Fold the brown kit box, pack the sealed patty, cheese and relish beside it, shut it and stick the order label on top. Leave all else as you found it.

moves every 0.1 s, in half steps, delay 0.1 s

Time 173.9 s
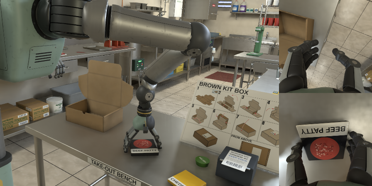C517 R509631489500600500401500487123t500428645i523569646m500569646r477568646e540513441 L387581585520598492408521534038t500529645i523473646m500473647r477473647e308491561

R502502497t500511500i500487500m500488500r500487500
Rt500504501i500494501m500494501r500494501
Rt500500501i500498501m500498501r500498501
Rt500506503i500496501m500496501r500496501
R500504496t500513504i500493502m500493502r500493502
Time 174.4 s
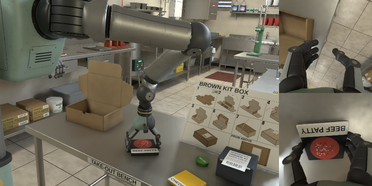C517 R510631489500600500401500487113t500431645i523562646m500562646r477561646e540513440 L387581585520598492408521534038t500529645i523473646m500473647r477473647e308491561

R500502496t500516504i500492502m500492502r500492502
R500486496t500516503i500490501m500490501r500490501
R500464496r500489501
R501432498i500490501
R498404499
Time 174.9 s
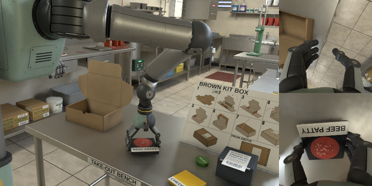C517 R510626489500600500401500487110t500432645i523561646m500561646r477560646e541510438 L387581586519598492408521534038t500529645i523473646m500473647r477473647e308491561

R490400506500504500500
R481412517500506500500e502456513
R461436538500510500500
R440462558498516499500
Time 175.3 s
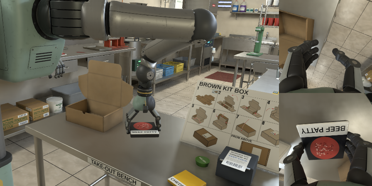C517 R507607492500600501401500490110t500432645i523561646m500560646r477560646e541501439 L387581585520598493408521534038t500529645i523473646m500473647r477473647e308491561

R424482575497520501500
R414492585499524502500
R408496588500524500500e453506627
R408498588500524500500e441506623
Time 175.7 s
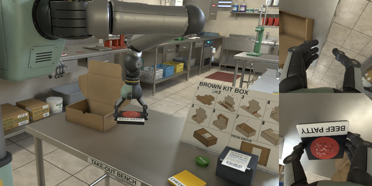C517 R490603509500600499400500506110t500432645i523561646m500560646r477560646e533502465 L387581586519598492408521534038t500529645i523473646m500473647r477473647e308491561

R409498587502524501500e436508611
R409496587502526501500e428510604
R410496588500526500500e417492600 Le505500503
R410496588502524501500e412486593
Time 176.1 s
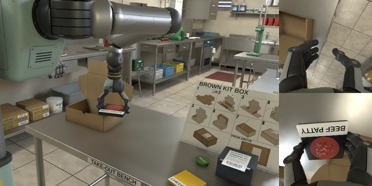C517 R471603529500600499403500525110t500432645i523561646m500560646r477560646e517502488 L387581585519598492408521534038t500529645i523473646m500473647r477473647e308491561

R410496588502524501500
R411498586502524501500e397498575 Le503500502
R411498586502524501500e391494568
R414496585502524501500e388504557 Le503502502
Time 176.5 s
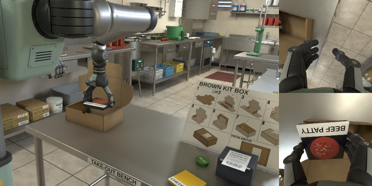C517 R451603549500600499409500542110t500432645i523561646m500560646r477560646e495501505 L386581586520598492408521534038t500529645i523473646m500473647r477473647e308490561

R441498557502516501500
R481498517
hold
hold
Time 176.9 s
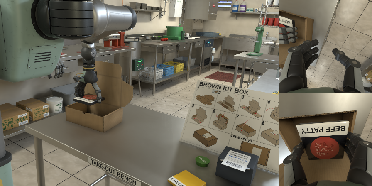C517 R441603560500600500414500551110t500432645i523561646m500560646r477560646e485502509 L386581586520598492408521534038t500529645i523473646m500473647r477473647e308491561

hold
hold
hold
R502498497
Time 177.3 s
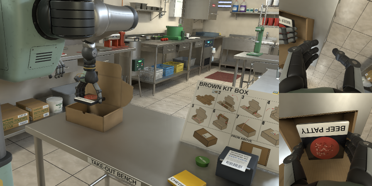C517 R441603560500600500414500551110t500432645i523561646m500560646r477560646e485502509 L387581586520598492408521534038t500529645i523473646m500473647r477473647e308491561

hold
hold
hold
hold
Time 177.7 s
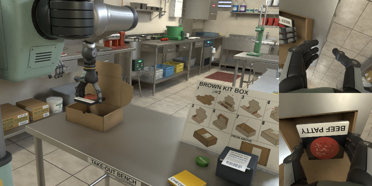C517 R442603559500600500414500551110t500432645i523561646m500560646r477560646e486502509 L387581585520598492408521534038t500529645i523473646m500473647r477473647e308491561

R499528497
R499558497
R500574496
R501576498
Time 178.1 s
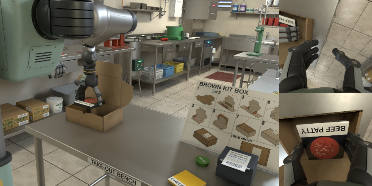C517 R441612559500600500414500551110t500432645i523561646m500560646r477560646e484509510 L386581586520598492408521534038t500529645i523473646m500473647r477473647e308491561

R499574497
R500566496
R499550497
R501530498
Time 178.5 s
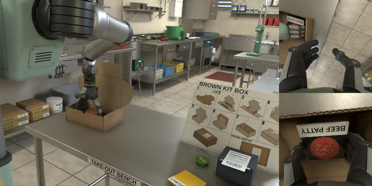C517 R442628559500600499414500551110t500432645i523561646m500560646r477560646e480519510 L386581586520598492408521534038t500529645i523473646m500473647r477473647e308491561

R501512498
hold
hold
hold
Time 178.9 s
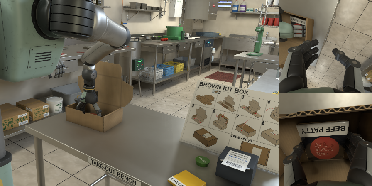C517 R441631559500600500414500551110t500432645i523561646m500560646r477560646e479520510 L386581585520598492408521534038t500529645i523473646m500473647r477473647e308491561

R501498498
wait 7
Rt500510502i500494501m500494501r500494501
R502500497t500503500i500498500m500498500r500498500
Rt500499500i500501500m500501500r500501500
R501500494
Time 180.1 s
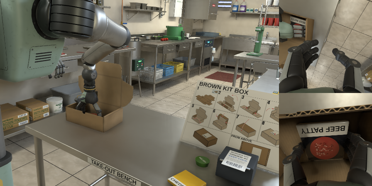C517 R442631560500600500414500551112t500431644i523561646m500561646r477561646e479520509 L386581585520598492408521534038t500529645i523473646m500473647r477473647e308491561

R500500496i500501500m500501500r500501500
Rt500500501i500501500m500501500r500501500
Rt500497500i500503500m500504500r500504500
Rt500495500i500507500m500508500r500509500
Rt500496500m500506500
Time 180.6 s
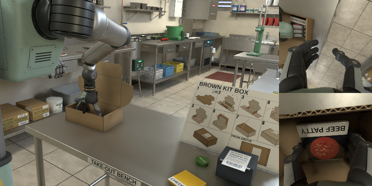C517 R441631559500600500414500551118t500429645i523564646m500564646r477564646e479520509 L386581585520598492408521534038t500529645i523473646m500473647r477473647e308491561

Rr500504500
hold
Rr500499500
Rt500501500
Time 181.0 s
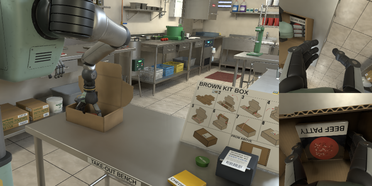C517 R441631559500600500414500551126t500425645i523569646m500569646r477570646e479520510 L386581585520598492408521534038t500529645i523473646m500473647r477473647e308491561

hold
R501496498t500502501r500499501
R502476497
R502450497t500502501
R499420497t500502500
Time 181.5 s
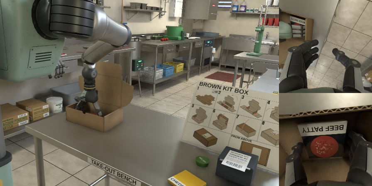C517 R442626559500600500414500551124t500427645i523569646m500569646r477569647e481517509 L386581586520598492408521534038t500529645i523473646m500473647r477473647e308491561

R501400494t500502500
R511402483500502500500t500502500
R525420468498504499500e542450487
R549452440498506499500e568464469 Le505504503
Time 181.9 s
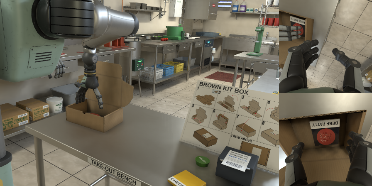C517 R444606556500600500414500552122t500429645i523569646m500569646r477569647e490505508 L386581585520598492408521534038t500529645i523473646m500473647r477473647e308491561

R570478415500508500500e592482453
R585492401500508500500e603492438
R588498395499508502500e601496425
R586500394497508501500e592496421
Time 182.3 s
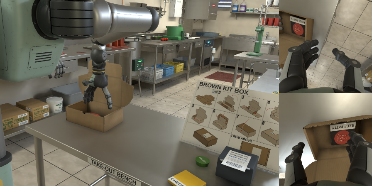C517 R461603536500600501418500557121t500430645i523569646m500569646r477569647e512502494 L387581585520598492408521534038t500529645i523473646m500473647r477473647e308491561

R582500397498508499500e583496416
R583500395498510499500e577494406
R584500398500510500500
R588500395500508500500
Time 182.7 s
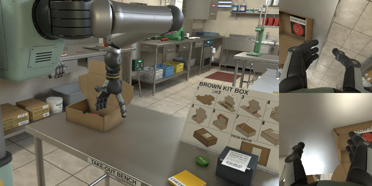C517 R479603514500600500422500562121t500430645i523569646m500569646r477569647e529501472 L386581586520598492408521534038t500529645i523473646m500473647r477473647e308491561

R586500394498508499500
R586498394498508499500
R588500395500510500500e535498359
R585500396500510500500e522498352
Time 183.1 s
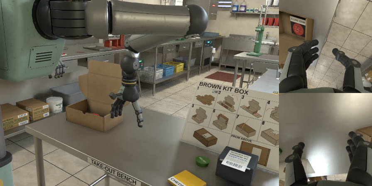C517 R497603491500600500426500567121t500430645i523569646m500569646r477569647e540501442 L387581585520598492408521534038t500529645i523473646m500473647r477473647e308491561

R584502398498508499500e508504354
R584508398498508499500
R587516397500510500500
R586518399501510498500
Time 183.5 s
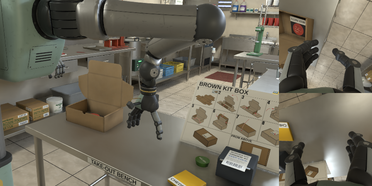C517 R515605469499600500431499572121t500430645i523569646m500569646r477569647e539503407 L387581585520598492408521534038t500529645i523473646m500473647r477473647e308491561

R583520400499508497500
R583520400498508499500
R582520397498508499500
R582520397499510497500e447516418
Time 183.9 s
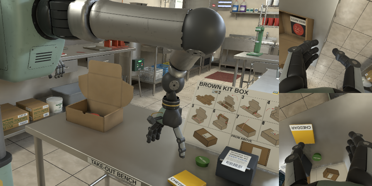C517 R533610447499600500435500576121t500430645i523569646m500569646r477569647e529506382 L387581585520598492408521534038t500529645i523473646m500473647r477473647e308491561

R574518408501508498500
R542510448
R513502480
hold
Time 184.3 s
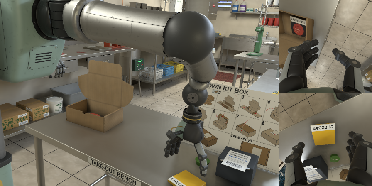C517 R544613434499600501438499579121t500430645i523569646m500569646r477569647e522508373 L387581585519598493408521534038t500529645i523473646m500473647r477473647e308491561

L497500501
hold
hold
R496498500
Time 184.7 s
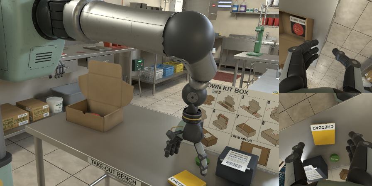C517 R543613434500600500438500579121t500430645i523569646m500569646r477569647e522508373 L387581585519598492408521534038t500529645i523473646m500473647r477473647e308491561

hold
hold
R498504499i500498501m500498501r500501500
R503530495t500503500i500495501m500496501r500497500
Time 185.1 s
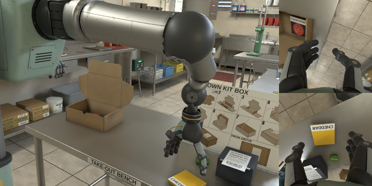C517 R543613434500600500438500579121t500430645i523569646m500569646r477569647e522508373 L387581585519598492408521534038t500529645i523473646m500473647r477473647e308491561

R505558491500498500500t500501500i500498501m500498501r500499500
R504568493t500506502i500496501m500496501r500497501
R502562497t500501500i500499500m500498500r500499500e529494539
R499548497i500499500m500500499r500499500e524494536
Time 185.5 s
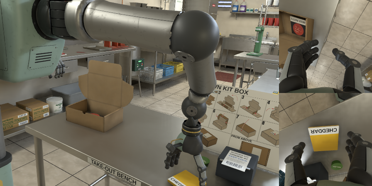C517 R545626433500600500437500578114t500433646i523565647m500565647r477567647e527507380 L387581585519598493408521534038t500529645i523473646m500473647r477473647e308491561

R497534498t500505501i500498500m500498500r500497500
R496516500t500500499i500500499m500500499r500500499
R497504498t500502500i500499500m500498500r500500499
Rt500507501i500497501m500496501r500498501
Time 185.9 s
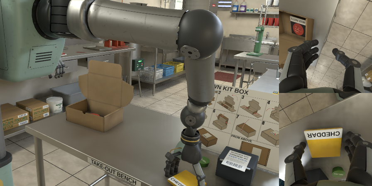C517 R544631433500600500437500578112t500434646i523564647m500564647r477565647e529507383 L387581585519598492408521534038t500529645i523473646m500473647r477473647e308491561

Rt500509501i500496501r500496501
Rt500508501m500495501
Rt500509502i500495501m500495501r500496501
R498500499t500508501i500495500r500496500
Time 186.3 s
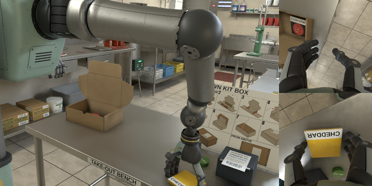C517 R544631433500600500437500578105t500438646i523562647m500561647r477562648e529506383 L387581585519598492408521534038t500529645i523473646m500473647r477473647e308491561

Rt500508501m500495500
Ri500496500m500496500r500497500
Rt500507500i500497500m500495500r500497500
Rt500508500i500496500m500496500r500497500
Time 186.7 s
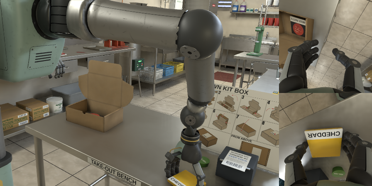C517 R544631433500600500437500578098t500442646i523558647m500557647r477559648e529506383 L387581585519598492408521534038t500529645i523473646m500473647r477473647e308491561

R498502499m500496500r500496500
Rt500507500i500496500m500495500r500496500
Rt500507500i500496500m500495500r500496500
R499500497t500508500i500495500m500495500r500496500
R499478497t500508500i500495500m500495500r500496500
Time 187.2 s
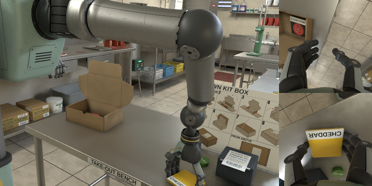C517 R544631433500600500437500578091t500445646i523555647m500554647r477555647e529507383 L387581585519598492408521534038t500529645i523473646m500473647r477473647e308491561

R499452497t500508500i500495500m500494500r500496500
R498420499t500509500i500494500m500493500r500496500
R495398502
R487398511500498500500
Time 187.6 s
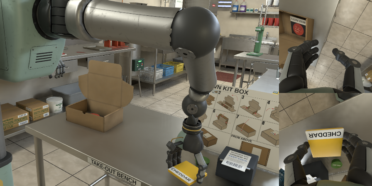C517 R544615433500600500437500578090t500445646i523554647m500554647r477554647e523505375 L387581585519598493408521534038t500529645i523473646m500473647r477473647e308491561

R476416528
R455446553497496501500
R437470577499494502500
R423488594500492500500
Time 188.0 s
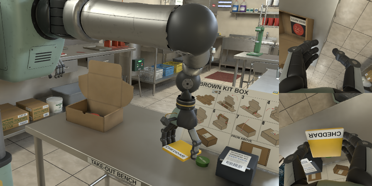C517 R535603444500600500435500576090t500445646i523554647m500554647r477554647e526504378 L387581585519598493408521534038t500529645i523473646m500473647r477473647e308491561

R413496598500492500500
R409498603500490500500
R412498602500490500500
R412500602501492503500e540504646
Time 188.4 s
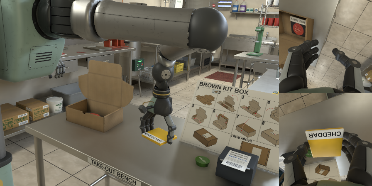C517 R517602466501600499430501571090t500445646i523554647m500554647r477554647e538505403 L387581585519598492408521534038t500529645i523473646m500473647r477473647e308491561

R409500603501492503500e527502657
R412498602500492500500e513500663
R412498600500492500500e494490668
R413498598502492501500e479486658
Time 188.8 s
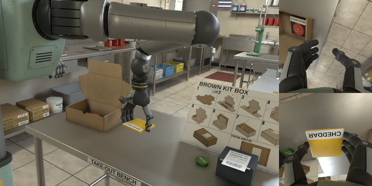C517 R499603489500600499426501567090t500445646i523554647m500554647r477554647e541505438 L387581585519598492408521534038t500529645i523473646m500473647r477473647e308491561

R412498602502492501500e463478658
R410500601502490501500e450482648
R414496601502490501500e442492633
R413500598500492500500e430506621
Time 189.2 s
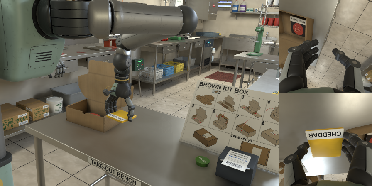C517 R480603512500600500421500562090t500445646i523554647m500554647r477554647e530501470 L387581586519598492408521534038t500529645i523473646m500473647r477473647e308491561

R412498600502492501500e425508611
R412498600502492501500e418508603
R414498601502490501500e411506595
R415500599502490501500e404504586
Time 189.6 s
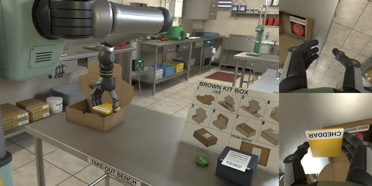C517 R461603535500600499418501557090t500445646i523554647m500554647r477554647e512503493 L386581586520598492408521534038t500529645i523473646m500473647r477473647e308491561

R415498599502492501500e393488578
R415498599502492501500e385486571
R421498593503492499500e385496560
R451498555
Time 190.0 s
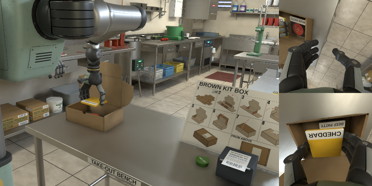C517 R443604557500600499414501552090t500445646i523554647m500554647r477554647e487501508 L386581586520598492408521534038t500529645i523473646m500473647r477473647e308491561

R486496517502498501500
R505498496
hold
hold
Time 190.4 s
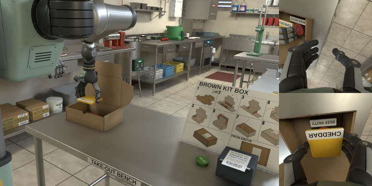C517 R441603559500600499414500551090t500445646i523554647m500554647r477554647e485501509 L387581585519598492408521534038t500529645i523473646m500473647r477473647e308491561

hold
hold
R502498497
hold
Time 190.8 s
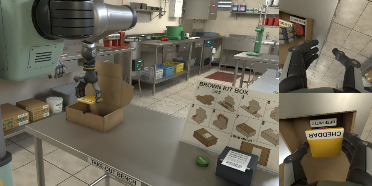C517 R441603560500600500414500551090t500445646i523554647m500554647r477554647e485501509 L386581586520598492408521534038t500529645i523473646m500473647r477473647e308491561

hold
hold
R501498498
R501512498
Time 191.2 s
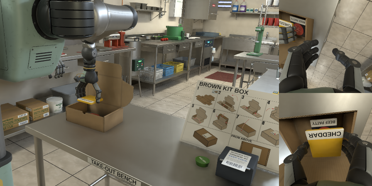C517 R441603560500600500414500551090t500445646i523554647m500554647r477554647e485501509 L387581585520598492408521534038t500529645i523473646m500473647r477473647e308491561

R499536497
R500556496
R502564497
R501562498
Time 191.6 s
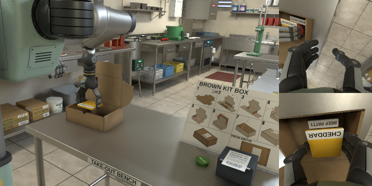C517 R441615559500600499414500551090t500445646i523554647m500554647r477554647e483509510 L386581586520598492408521534038t500529645i523473646m500473647r477473647e308491561

R499556497
R499546497
R499530497
R501516498
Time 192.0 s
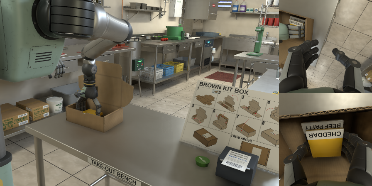C517 R441625560500600499414500551090t500445646i523554647m500554647r477554647e480516510 L386581586520598492408521534038t500529645i523473646m500473647r477473647e308491561

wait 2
R502500497
hold
Rt500505500i500497500m500497500r500498500
Rt500499500i500499500m500499500r500499500
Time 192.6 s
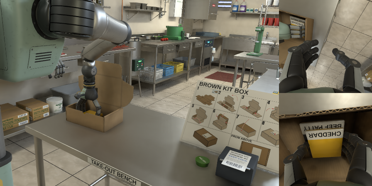C517 R441626560500600499414501551093t500444645i523555646m500555646r477555647e480516510 L386581586520598492408521534038t500529645i523473646m500473647r477473647e308491561

Ri500501500m500501500r500501500
Rt500499500
Rt500499500i500502500m500501500r500502500
Rm500502500r500502500
Rt500494500i500505500m500505500r500505500
Rt500493500i500505500m500506500r500505500
Rt500492500m500504500
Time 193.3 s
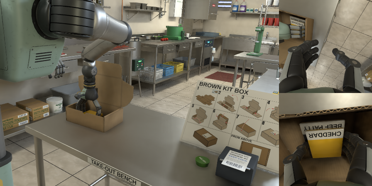C517 R442626560500600499414500551098t500442645i523558647m500558647r477558647e480516510 L387581586520598492408521534038t500529645i523473646m500473647r477473647e308491561

Rt500494499
Rt500495499
Rt500497499
Rt500499500
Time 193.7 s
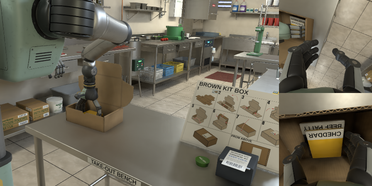C517 R441626560500600499414500551107t500435645i523560647m500560647r477560647e480516510 L386581586520598492408521534038t500529645i523473646m500473647r477473647e308491561

Rt500502500
R499486497t500503500
R500462496
R503434495e511452504
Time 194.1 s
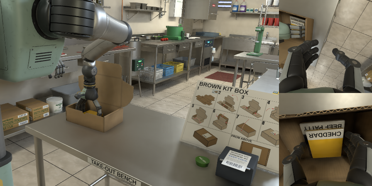C517 R441624559500600499414500551106t500436645i523560647m500560647r477560647e481514510 L386581586520598492408521534038t500529645i523473646m500473647r477473647e308491561

R506408494e517436503
R521410482500494500500
R548432463500486500500
R579462441500480500500
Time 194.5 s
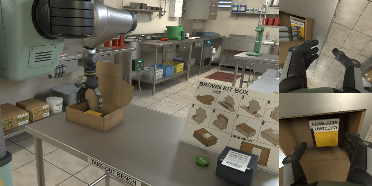C517 R444607557500600500412500548105t500437645i523560647m500560647r477560647e491501507 L386581586520598492408521534038t500529645i523473646m500473647r477473647e308491561

R601484425500474500500
R613496416500470500500
R611500415498470499500e594476426
R611500415498470499500e582474422
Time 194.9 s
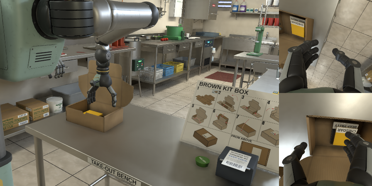C517 R466603541500600501404500529105t500437645i523560647m500560647r477560647e513496492 L387581585520598492408521534038t500529645i523473646m500473647r477473647e308491561

R610498417498470499500e577478415
R612498418500470500500e574484404
R613498416500470500500e565486399
R614500414500470500500e562502388
